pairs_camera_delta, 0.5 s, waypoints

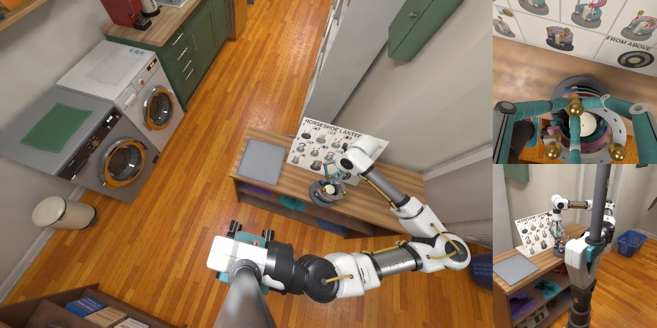R 428 64 919, 1 42 91, 80 55 -26, 20, tips 0 -16 199, 14 9 199, -13 8 199. Base. Camera 1011, -1 -42 -91

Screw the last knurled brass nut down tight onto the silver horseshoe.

position x=-1 y=+0 z=+0 rotation rx=-0.2 ry=-9.7 rz=-20.7 grip=+6 thumb thumb_x=+0 thumb_y=-4 thumb_z=+0 index index_x=+3 index_y=+1 index_z=+0 middle middle_x=-3 middle_y=+2 middle_z=+0 | base forward=+0 left=+0 turn_left=+0.0
